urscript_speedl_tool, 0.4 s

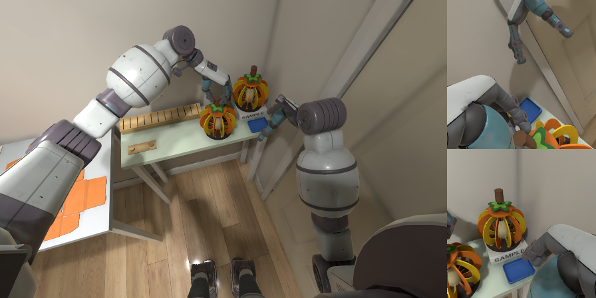R 164 547 434, -47 88 9, 41 12 91, 119, tips 21 -14 152, 30 130 154, 6 130 155. L -27 555 573, 0 100 1, -100 0 3, 18, tips 22 -39 153, 34 -77 154, 8 -76 153. Base. Camera 758, 0 86 51, 100 0 0

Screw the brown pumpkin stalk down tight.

speedl(in_tool([0.000, 0.000, 0.000, 0.00, 0.00, 0.00]), a=5) # right
rq_move(0) # right
set_thumb([0.000, 0.000, 0.000]) # right
set_index([0.000, 0.000, 0.000]) # right
set_middle([0.000, 0.000, 0.000]) # right
speedl(in_tool([0.001, 0.000, -0.002, 0.01, 0.00, 0.02]), a=5) # left
rq_move(211) # left
set_thumb([-0.001, 0.012, -0.001]) # left
set_index([0.000, -0.010, 0.000]) # left
set_middle([0.000, -0.008, 0.001]) # left
set_base([0.000, 0.000, 0.000])
